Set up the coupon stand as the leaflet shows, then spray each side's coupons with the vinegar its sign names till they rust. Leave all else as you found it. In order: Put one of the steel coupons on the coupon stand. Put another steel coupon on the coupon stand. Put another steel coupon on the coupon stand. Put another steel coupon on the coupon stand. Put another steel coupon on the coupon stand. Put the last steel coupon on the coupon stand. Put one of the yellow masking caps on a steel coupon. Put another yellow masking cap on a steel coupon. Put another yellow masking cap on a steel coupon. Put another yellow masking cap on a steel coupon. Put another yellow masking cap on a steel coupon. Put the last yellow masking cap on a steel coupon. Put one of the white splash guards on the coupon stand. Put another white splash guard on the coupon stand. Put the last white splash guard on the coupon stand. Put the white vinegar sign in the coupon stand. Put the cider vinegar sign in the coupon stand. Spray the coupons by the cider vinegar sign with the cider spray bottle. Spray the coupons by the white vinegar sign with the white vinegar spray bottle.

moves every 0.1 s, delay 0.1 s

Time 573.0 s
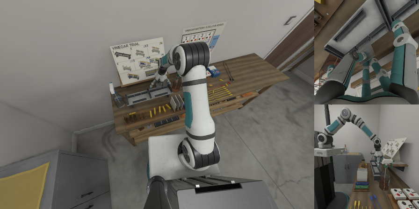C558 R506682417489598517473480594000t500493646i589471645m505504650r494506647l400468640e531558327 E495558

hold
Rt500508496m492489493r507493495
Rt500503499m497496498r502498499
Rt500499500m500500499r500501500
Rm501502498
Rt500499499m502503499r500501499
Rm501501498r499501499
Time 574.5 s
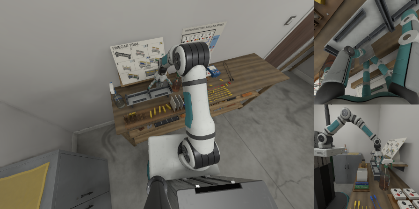C558 R506682417489598517473480594019t500482647i606466635m511514647r489514646l392465633e531558328 E495558

R501479498500498500500i505498496
R498472494500491499500l498499498
R493472487500483498500l498499498
R483486475500477497500
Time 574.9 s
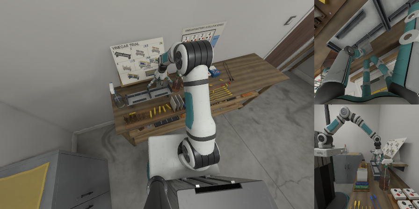C558 R506675416488598516468481593020t500482647i613463629m511515647r489514646l391465633e531554324 E495558

R475503463499474497500l496499496
R471512457499474498500
R472513457500474498500
R472512457500474498500
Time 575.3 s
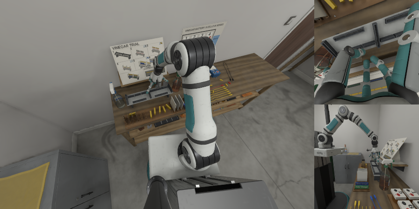C558 R496674403487599511436483575020t500482647i613463629m511515647r489514646l391465633e528550318 E495558

R472512457499474498500
R472512458499474499500
R472512457499474499500
R472512457500474500500
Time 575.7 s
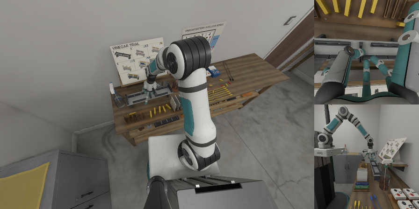C558 R483679385487599506412485545020t500482647i613463629m511515647r489514646l391465633e522547313 E495558

R472512457500474501500
R472512457500474501500
R472512458500474500500
R472512458500474501500
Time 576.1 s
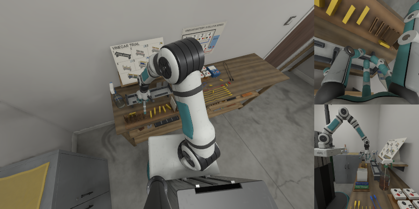C558 R470685367486599501401486508020t500482647i613463629m511515647r489514646l391465633e516547309 E495558

R474512460499476501500
R480509470499482501500
R487505480500488500500
R494502489500493500500
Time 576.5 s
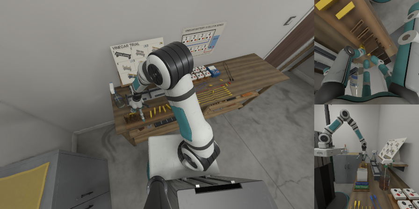C558 R459690351486599496404485475020t500482647i613463629m511515647r489514646l391465633e509548306 E495558

R498500494500497501500
hold
hold
R501499500500500500500
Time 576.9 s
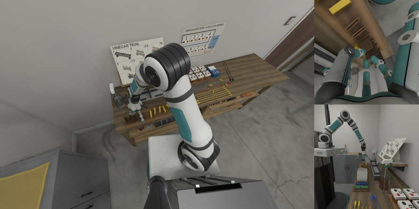C558 R457691348486599495406485468020t500482647i613463629m511515647r489514646l391465633e508548305 E495558

hold
R501500499
R501505499
R501511499
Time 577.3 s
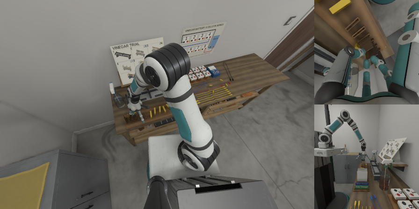C558 R457691348486599495406485468020t500482647i613463629m511515647r489514646l391465633e508548305 E495558

R501515500
R502516500
R502515499
R501512499
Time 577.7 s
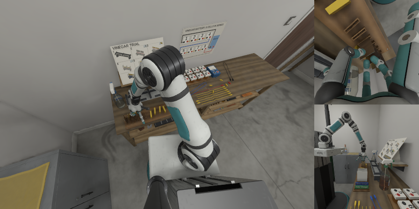C558 R457697348486599495406485468020t500482647i613463629m511515647r489514646l391465633e505551308 E495558

R501506499
hold
hold
Rt500502500m499499500r501499500
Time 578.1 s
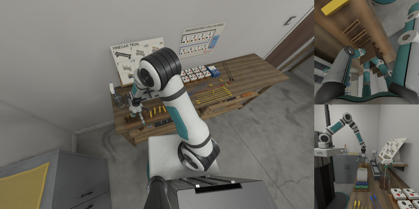C558 R457701348486599495406485468020t500482647i613463629m511515647r489514646l391465633e504553310 E495558

Rt500505500m497496500r503497500
Rt500505500
Rt500505500m497496500r503496500
Rt500505500m496496500r503496500
Rt500505500m497496500r503496500
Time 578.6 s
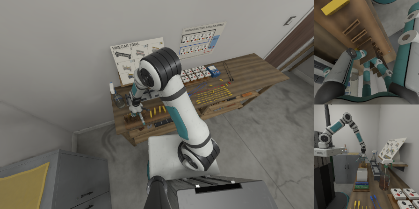C558 R457701348486599495406485468011t500487647i613463629m509511647r492511647l391465633e504553310 E495558

Rt500505500m496495500r503496500
Rt500505500m495494501r504495500
Rt500505500m495494501r505494502
Rt500503498m495495498r504495499
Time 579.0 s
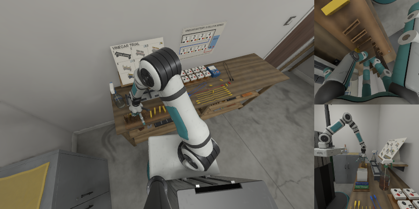C558 R457701348486599495406485468003t500492647i613463629m507508649r493508648l391465633e504553310 E495558

Rt500508494i498501502m494493492r506493492l499499499
R502495500t500512491i494502505m491489488r509490488l502500502
R504489500t500513491i493503506l505501504
R504479500500502500500t500511493i494502505l506502505
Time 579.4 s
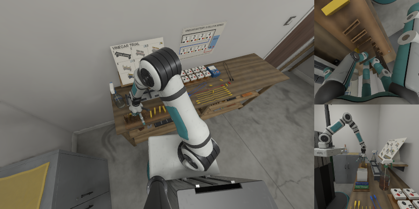C558 R458700348486599495406485468000t500494646i611464631m506507648r494507648l392465633e504553309 E495558

R502469499500505500500t500510494i494502505l506502505
R501458499500513499500i494502505
R503451502500522498500i494502504r508489492l503501502
R509454516500528498500
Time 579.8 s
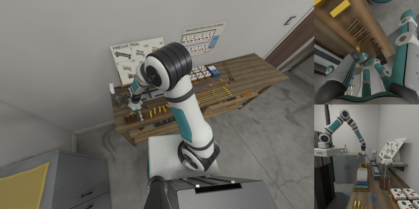C558 R458688348486599496404486477000t500495645i603466637m506507648r494507647l398467638e510546303 E495558

R517464530500531498500
R523479542500530499500i495502503l503501502
R525489547500528500500i494502504l504501502
R526495549500527500500
